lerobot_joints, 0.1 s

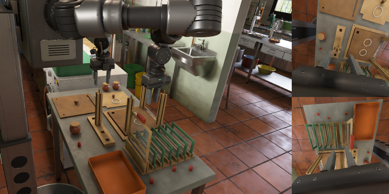R joints 104 44 -122 132 -67 -7 78, 390 -297 308, 0 0 -100, -100 -9 0, 30. L joints 94 -8 -112 125 -69 -9 126, 302 9 278, 0 0 -100, 100 -8 0, 52. Torso joints 927. Base. Camera -183 -975 762, 56 70 -45, 81 -57 12
{"right_j1.pos": 104.2, "right_j2.pos": 44.5, "right_j3.pos": -122.2, "right_j4.pos": 131.9, "right_j5.pos": -66.7, "right_j6.pos": -6.9, "right_j7.pos": 78.2, "right_grip.pos": 27, "left_j1.pos": 94.3, "left_j2.pos": -8.3, "left_j3.pos": -111.6, "left_j4.pos": 125.3, "left_j5.pos": -69.3, "left_j6.pos": -9.2, "left_j7.pos": 126.3, "left_grip.pos": 47, "t1.pos": 927.3, "forward.pos": 0.0, "left.pos": 0.0, "turn_left.pos": 0.0}

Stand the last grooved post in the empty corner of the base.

{"right_j1.pos": 104.2, "right_j2.pos": 44.3, "right_j3.pos": -122.1, "right_j4.pos": 131.8, "right_j5.pos": -66.7, "right_j6.pos": -6.8, "right_j7.pos": 78.4, "right_grip.pos": 27, "left_j1.pos": 92.8, "left_j2.pos": -9.9, "left_j3.pos": -112.3, "left_j4.pos": 125.9, "left_j5.pos": -69.5, "left_j6.pos": -10.7, "left_j7.pos": 128.5, "left_grip.pos": 47, "t1.pos": 927.3, "forward.pos": -0.1, "left.pos": 0.0, "turn_left.pos": 0.0}
